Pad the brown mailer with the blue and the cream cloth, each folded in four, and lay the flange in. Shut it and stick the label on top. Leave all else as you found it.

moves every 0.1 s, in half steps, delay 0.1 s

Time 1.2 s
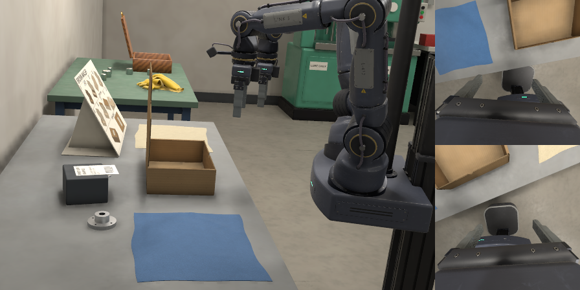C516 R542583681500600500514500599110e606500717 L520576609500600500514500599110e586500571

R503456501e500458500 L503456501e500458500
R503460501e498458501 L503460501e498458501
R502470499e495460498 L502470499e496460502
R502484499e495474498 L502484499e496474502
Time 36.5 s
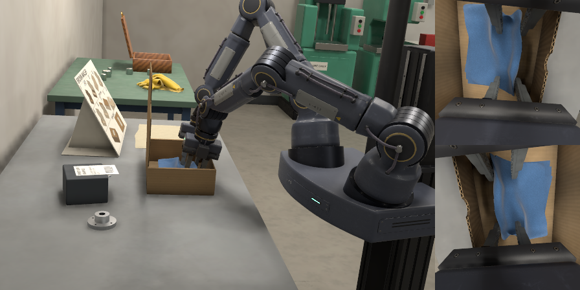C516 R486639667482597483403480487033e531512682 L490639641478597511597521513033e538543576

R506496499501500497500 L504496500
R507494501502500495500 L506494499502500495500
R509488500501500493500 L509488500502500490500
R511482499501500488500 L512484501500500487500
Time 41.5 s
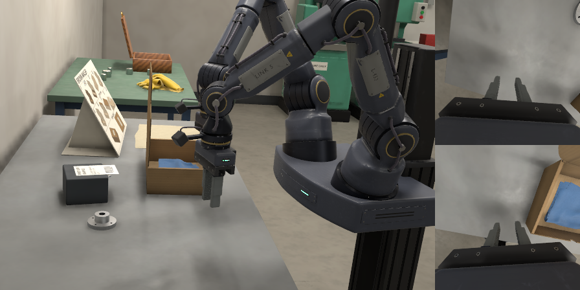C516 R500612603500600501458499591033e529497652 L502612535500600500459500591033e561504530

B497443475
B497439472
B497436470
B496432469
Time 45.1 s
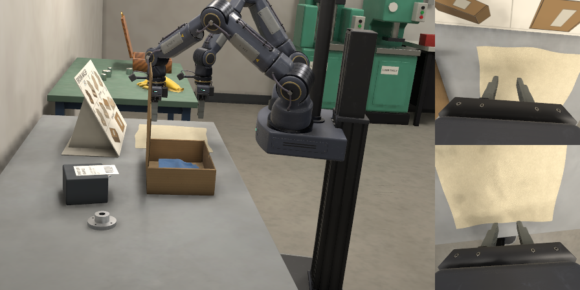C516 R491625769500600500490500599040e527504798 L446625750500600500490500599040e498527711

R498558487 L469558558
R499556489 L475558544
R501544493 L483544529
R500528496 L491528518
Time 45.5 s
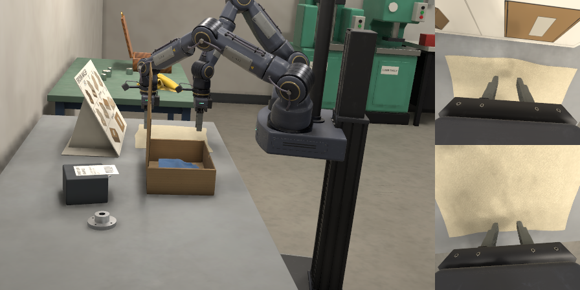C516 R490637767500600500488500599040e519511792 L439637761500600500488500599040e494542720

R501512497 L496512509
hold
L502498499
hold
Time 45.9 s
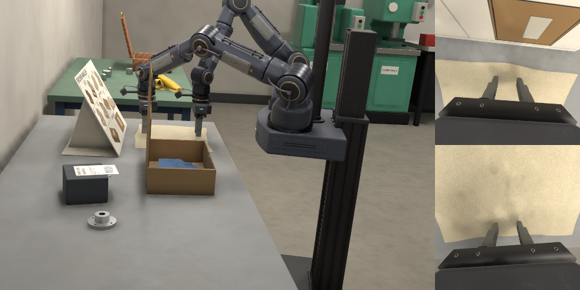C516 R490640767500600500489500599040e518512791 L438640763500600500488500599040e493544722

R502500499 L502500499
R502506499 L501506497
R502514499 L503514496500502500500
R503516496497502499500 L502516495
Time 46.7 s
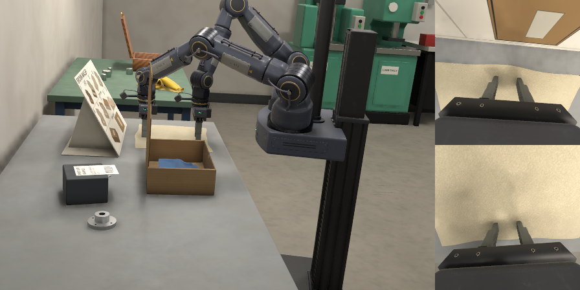C516 R490644766500600499489501599040e516515790 L438644762499600500489500599040e493546722

L504510498499500498500
R502506499500500500500
hold
hold
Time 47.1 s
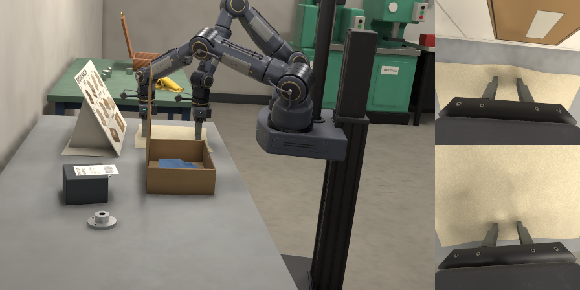C516 R490644766500600500489500599040e516515789 L438644762500600500489500599040e493546722

R502506499500500500490 L504510498500500500490
R502506499500500500490 L504510498500500500490
R502506499500500500490 L504510498499500498490
hold
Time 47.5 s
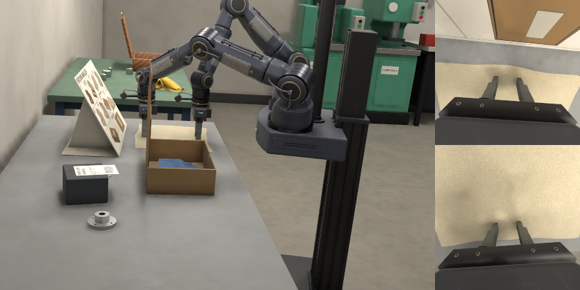C516 R490644766500600500490500599032e516515789 L438644762500600500489500599040e493546722

R503506501500500500490
R503506501500500500490 L504510495500500500490
R503506501500500500490 L504510495500500500490
R503506501500500500490 L504510498499500498490
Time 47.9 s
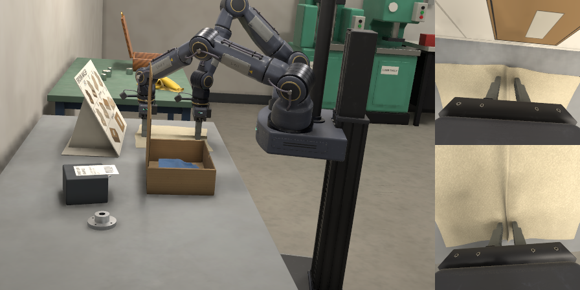C516 R490644766500600500490500599013e516515789 L438644762500600500490500599025e493546721

R503506501500500500494 L504510498499500498490
R503506501500500500494 L504510498500500500490
L505510497500500500493
L505510497499500498495
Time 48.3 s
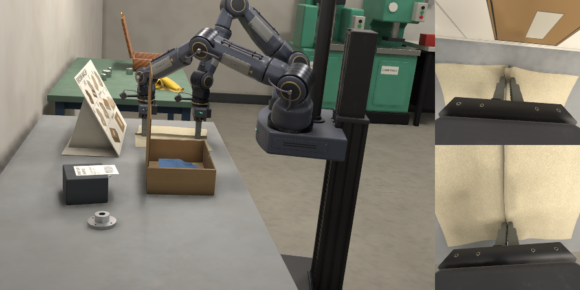C516 R490644766500600500490500599002e516515789 L438644762500600500490500599007e493546721

hold
hold
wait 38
R504494503 L505498502
R505478504 L505482504
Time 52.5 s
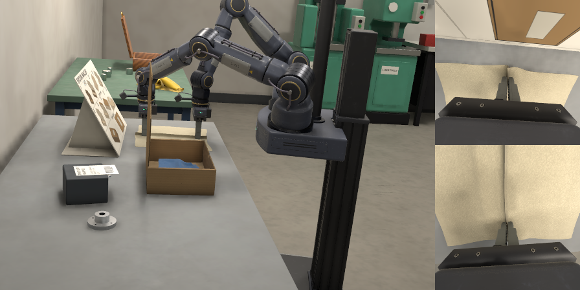C516 R490643766500600500490500599002e516515790 L438644762500600500490500599003e493546722

R505454509 L505456509500500500495
R506434512 L506432512
R506422517 L508420516
R507422519 L507420519
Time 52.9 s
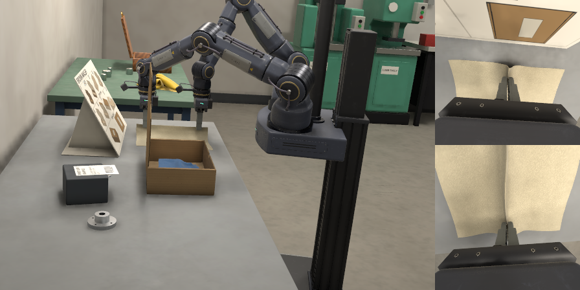C516 R491631769500600500490500599002e524506796 L439631765500600500490500599002e495539722

R506424526 L507422528
R508428534 L509426536
R511428544 L512428541
R512434546 L513434543
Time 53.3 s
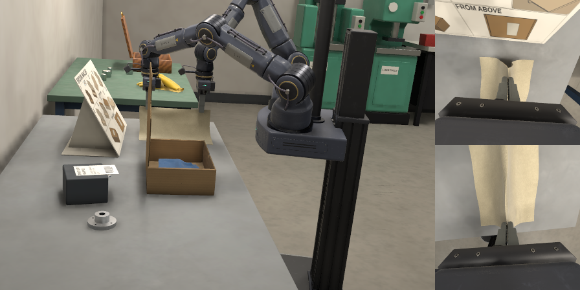C516 R492615776500600500490500599002e536498806 L440615772500600500490500599002e499534725

R512436546 L512436546
R512440541 L513440543
R512462519504500498500 L513462520503500501500
R511486495 L511486495504500500500
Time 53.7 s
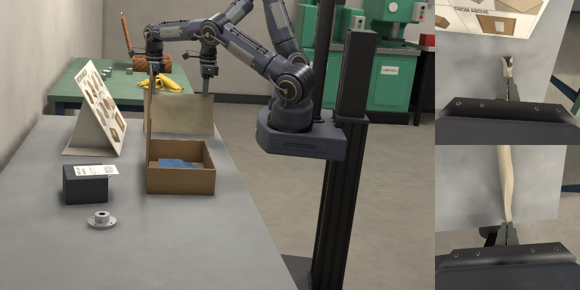C516 R495603784500600500490500599002e547494813 L443604781500600500490500599002e502532730

R508514467506500499500 L507514465507500501500
R509538448509500500500 L507536447507500501500
R508550437510500502500 L508548437507500501500
R507552436507500501500 L509552435507500501500
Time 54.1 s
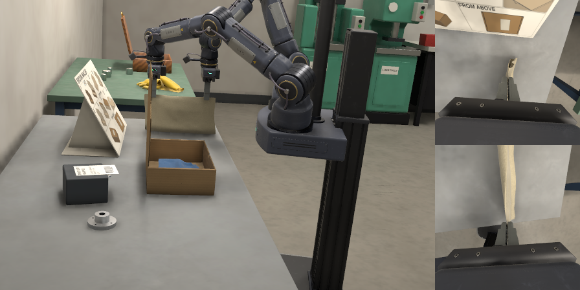C516 R496610775500600506490494599002e541495804 L444610771500600505490495599002e501526720

R507554436505498502500 L509554435507500501500
R508552437505500502500 L508552437507500501500
R509552439507500501500 L507552438507500501500
R508552440507500501500 L508552440507500501500e485508445
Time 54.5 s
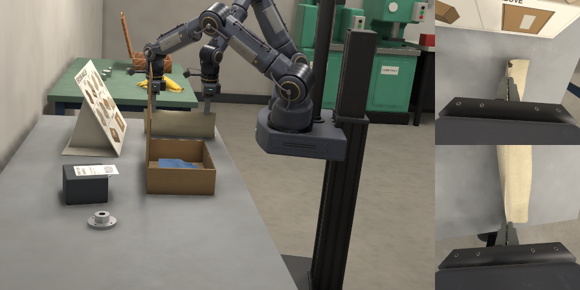C516 R498621762500599511489489599002e532501789 L445622758499599511490489599002e500524709

R508552440507500501500 L508552440507500501500e485512445
R508552442507500501500 L508552442509500500500
R507550443505500502500 L507550443509500500500
R507544447505500502500 L507544447507500501500
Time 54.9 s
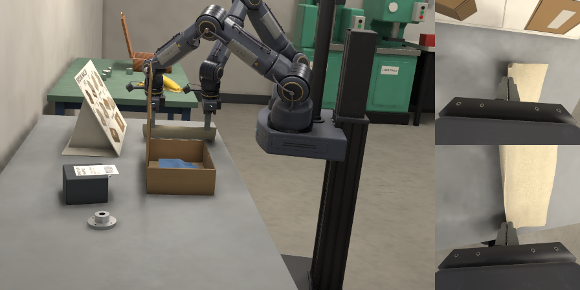C516 R499633749499599516490484598002e527509772 L447633745499599517490483598002e497527698

R506538454505500502500 L507538456505500502500
R506532463505500502500 L506530463505500502500
R504524473 L506522472
R504514482 L504514482
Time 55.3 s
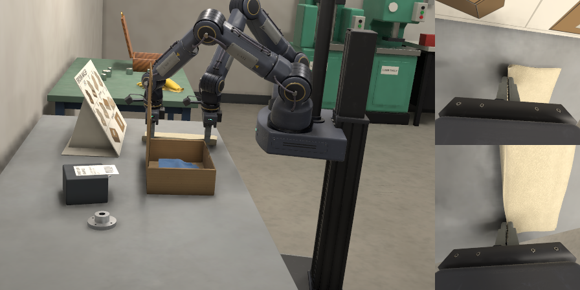C516 R500640740498598520490480597002e526516761 L448640736498598520490480597002e496530691

R503506492500500500500
L502500499
hold
hold
R503498501500498500538 L502498499502498499538
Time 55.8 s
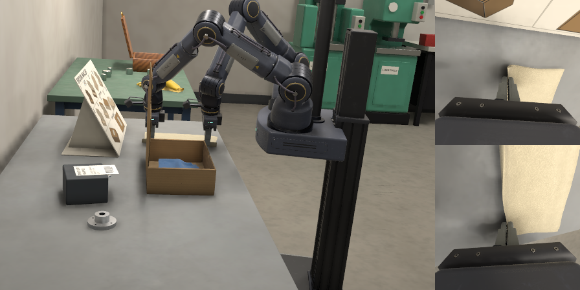C516 R500641739498598520490480597002e525517760 L448641735498598520490480597002e496530690

R502498499
R503498496 L501496497501500502500
R503496496 L501496497
R502496495501500502500 L502494495
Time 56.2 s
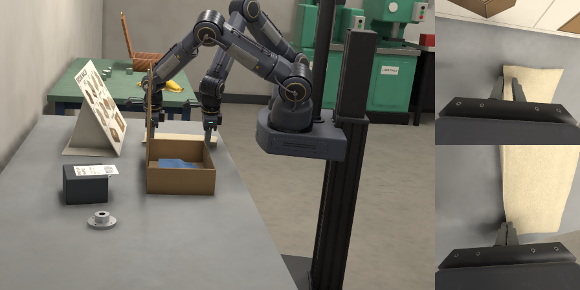C516 R500641739498598521489479597002e526517760 L448641735498598521490479597034e496530689

R503494492 L503494492
R504490491498500501500 L502488490
R503482489 L503482487
R499474489496496500500 L506472486496504500500
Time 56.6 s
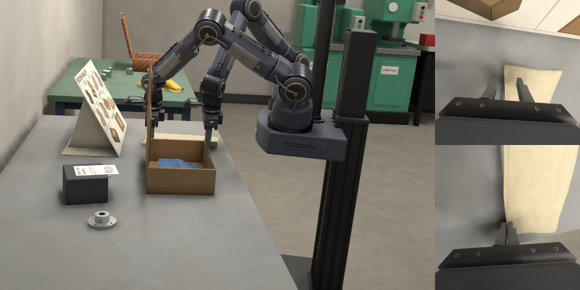C516 R500638736498598520489480597018e527515760 L448639732498598521490479597040e497528687

R496466493494490501500 L511464481494510501500
R488462515493472499500 L518460482496526505500
R474462538490454498500 L526462485496546506500
R460466563487434497500e475478609 L534466487496564509500
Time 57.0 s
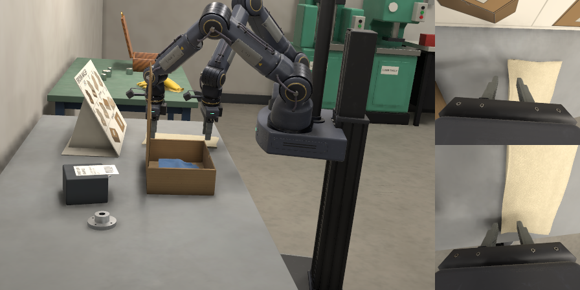C516 R497631739495599514470485594040e527510769 L451631728498598518509482598040e501522684

R452466578487420496500 L542466490496578513500
R450468586487414497500 L546468497498584514500
R451470579487416497500 L547470503497584513500
R448476569487416497500 L547474521497584513500
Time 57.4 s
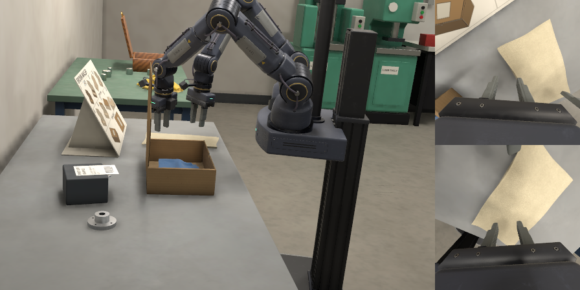C516 R486624755494600500421495561040e522508798 L460624727499599516564488576040e506517677

R443480560487414497500 L550478540497584513500
R446484548487418497500 L551484555497578511500
R449488537488426499500 L547488561497570511500
R461492525491444500500 L537492551497554508500e492504515
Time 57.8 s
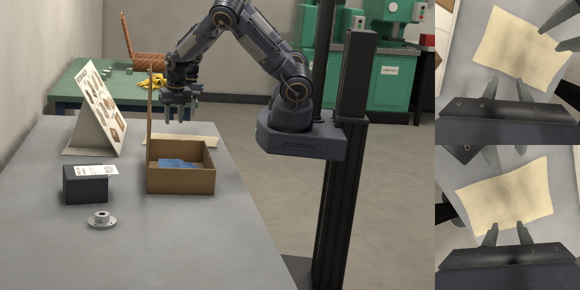C516 R474621766499599488400500506040e519516818 L470621738499599514596497528040e508515679

R474494515495462498500 L526494534498536505500
R491496505497482499500 L512496514499516503500
R499498503
hold
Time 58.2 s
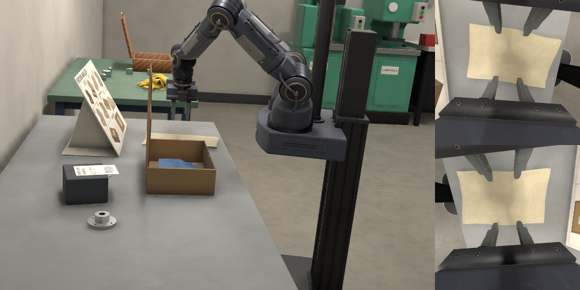C516 R470620768502599485401500489040e517520822 L473620743499599514599500511040e507515681

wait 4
L502500499
hold
hold
L502498499
hold
R502502499500500500530 L502502499500502500530
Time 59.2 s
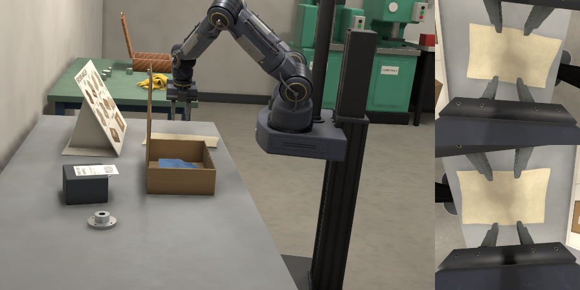C516 R470620768502599486401500489040e517519822 L473620742499599514599499511040e507515681

R504510498 L504510498
R506522499500502500500 L504522498500502500500
R508534498500504500500 L505534497501504502500
R510544497501506502500 L504544495501506502500
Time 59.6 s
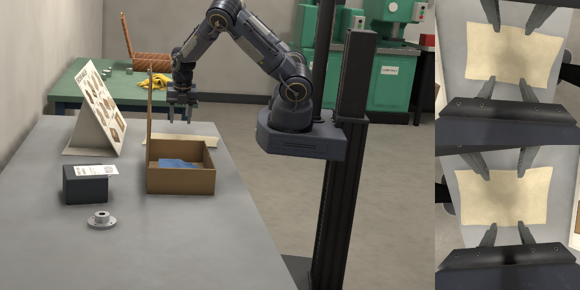C516 R471625768502599485400500491060e515521822 L473625742499599514600500509067e505518681

R512550496501506502500 L506550495500506500500
R513552498502506499500 L506552495500506500500
R508548498500504500500 L506548495501506502500
R508540498500504500500 L504538495
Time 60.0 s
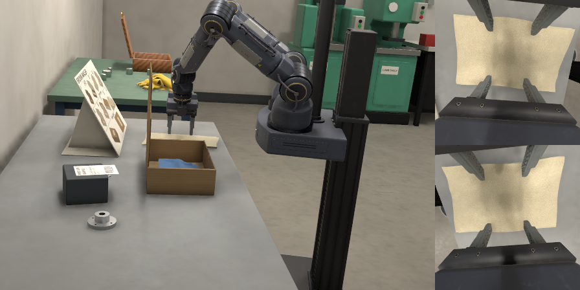C516 R473636767501599486400500495070e512525819 L474636741500599514600500504070e501523683

R506526499 L504524498500502500500
R504514500501502502500 L504512498500502500500
hold
hold
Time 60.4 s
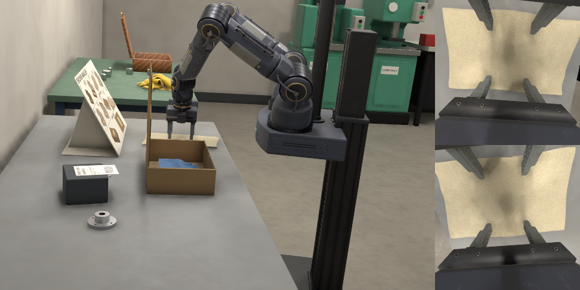C516 R474640767500599486400500496070e510527818 L475640740500599514600500503070e499525684

hold
L503500501
R502504499 L501506502
R502510499 L501512502
R503514501499500498500 L501514502
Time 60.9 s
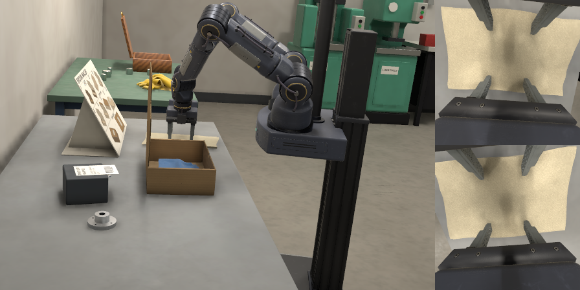C516 R474641767500599486400500496070e510527818 L474641740500599514600500503070e499526684

R503514501 L504512503
R502510499 L504510503498500501500
R502506499 L503506501
R502506499 L501506502
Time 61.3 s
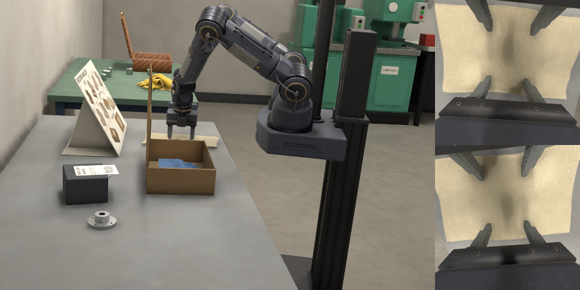C516 R474643767501599486400500497070e509529817 L475643741499599514600500503070e498527686

hold
hold
R502506499500500500490 L500506500500500500490
R502506499500500500490 L500506500502500499490
R502506499500500500490 L502506499502500499490
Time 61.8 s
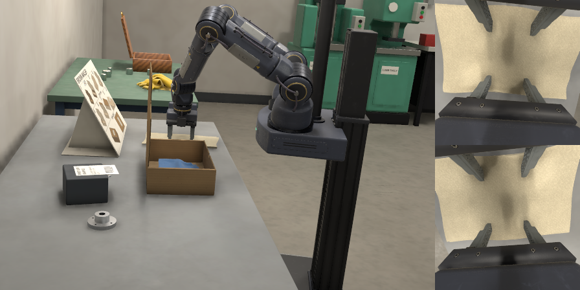C516 R474643767500599486400500497070e509529817 L475643741500599513600500503070e498527686

L503506501500500500490
L504506500500500500490
R504506500500500500490 L504506500500500500490
R504506500500500500490 L504506498500500500490
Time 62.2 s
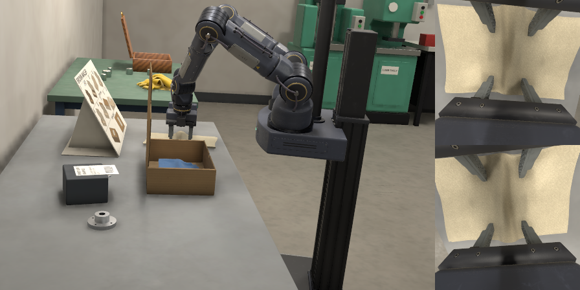C516 R473643767500599486400500497054e509529817 L474643741500599514600500503051e498527686

R503506501499500498490 L504506498500500500490
R503506501499500498490 L502506499500500500490
R503506501500500500490 L502506499500498500490
R503506501500500500490 L502506499500500500490
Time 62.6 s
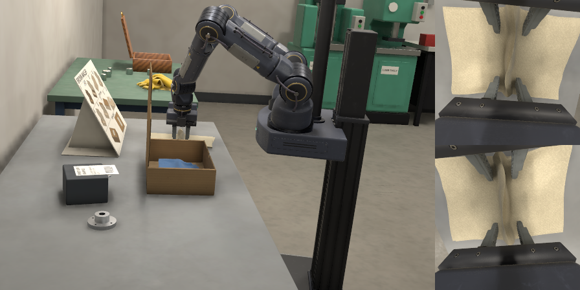C516 R473643767501599486400500497034e509529817 L474643741499599514600500503031e498527686

R504506500500500500490 L504506498500500500490
R504506500500500500490 L502506499500500500490
R503506501500500500490 L501506497500500500490
R503506501499500498490 L501506497500500500493
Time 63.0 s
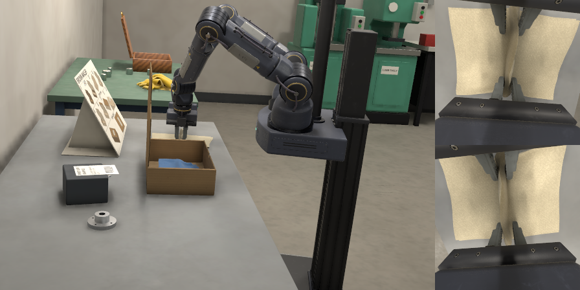C516 R474643767500599486400500497015e509529817 L475643741499599514600500503012e498527686

R503506501499500498494 L501506497500500500494
R503506501500500500494
hold
hold
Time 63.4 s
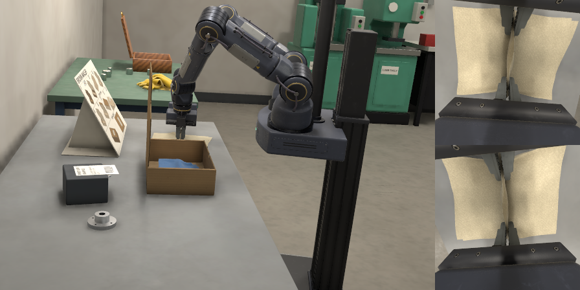C516 R474643767500599486400500497005e509529817 L474643741499599514600500503005e498527686

hold
hold
hold
hold
hold
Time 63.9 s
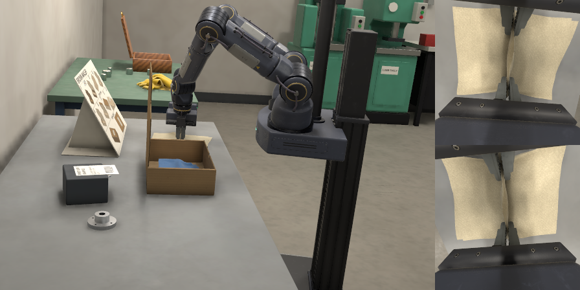C516 R474643767500599486400500497005e509529817 L474643741499599514600500503005e498527686

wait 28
R503498501 L504498498
R503486501 L504488498
R503468501 L504468498
R504450500 L504448498
R504434498 L504434498
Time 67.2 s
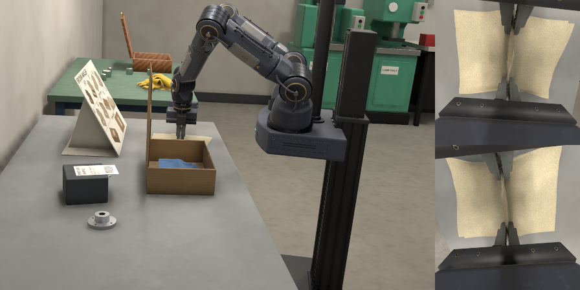C516 R474639767501599486400500497004e512525818 L474639741500599514600500503004e501523684

R503424496502498499500 L504426495500498500500
R503418492502496499500 L506418490500496500500
R501412484500494500500 L507412483500494500500
R501408475500492500500 L510408475500492500500
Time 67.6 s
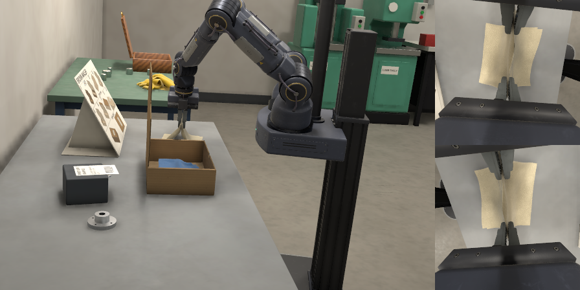C516 R474622766501599487400500495004e518517820 L475622740499599514600500505004e509514679

R501408466500492500500 L510406466500490500500
R500410453499490503500 L509410453500490500500
R500422439500490504500 L508422440499492503500
R498436425501494506500 L503438427498494505500
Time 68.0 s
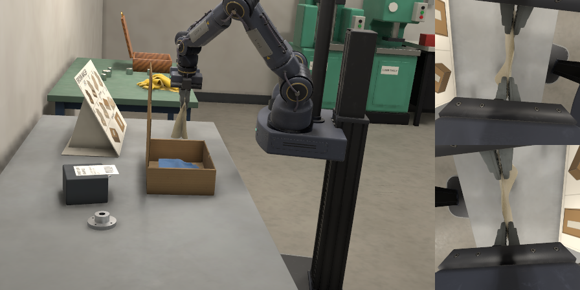C516 R474603757500599486401499488004e522511816 L477603731497599514599501512004e524504670

R496448412499496507500 L498450413499496507500
R495460402498498510500 L496460403498498510500
R494470400499500512500 L496468399497500511500
R493474398497500513500 L494474395497500513500
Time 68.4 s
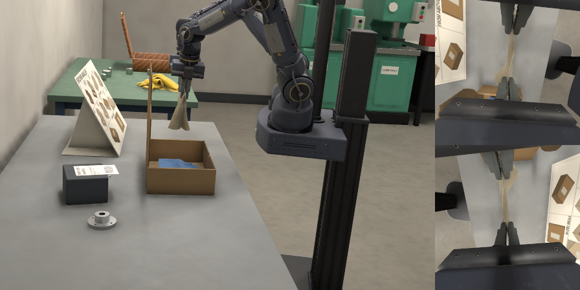C516 R473593738495599486401493486004e521510803 L476593712491599513599507514004e540498664

R495478393497500513500 L494476391499500512500
R495484393497500513500 L495484393497500513500
R494490391498500514500e489520420 L494490391497500513500
R495496393498500514500 L495496393497500513500
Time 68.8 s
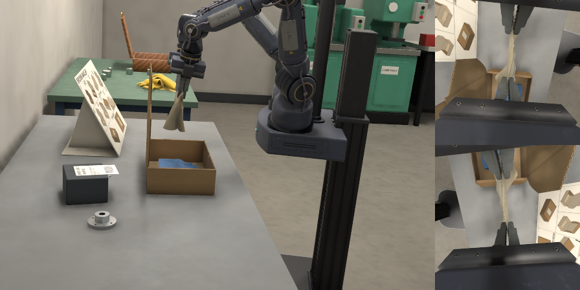C516 R471588714486598485402484486004e519512786 L475589689482598512598517514004e553494662

R495500394496500513500 L495500394497500513500
R495502390497500515500 L495500390496500513500
R495502394498500514500 L495500393497500515500
R496502392498500514500 L496500392498500514500
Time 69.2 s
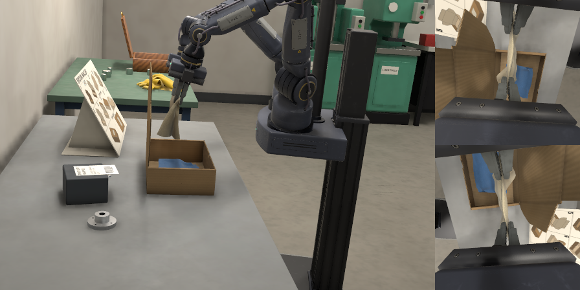C516 R470589691477596483404474486004e520519766 L473589665473596510596526514004e558494661

R495500397497500513500 L496500396497500513500
R497500410497500513500 L497500410497500511500
R498500425497500511500 L498500425498500510500
R500498446497500508500 L500498446497500508500
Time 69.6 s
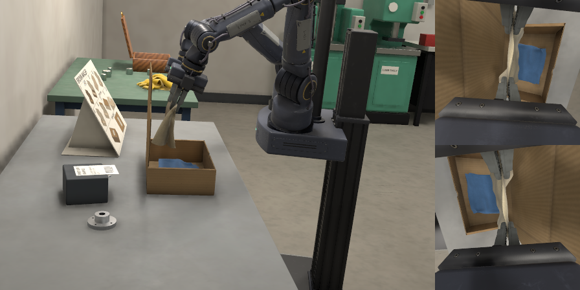C516 R469589670468593482407466487004e524529748 L472589644464593509593534514004e558495659

R498498465498500505500 L500498464498500505500e501510484
R499498485 L501498484
hold
hold
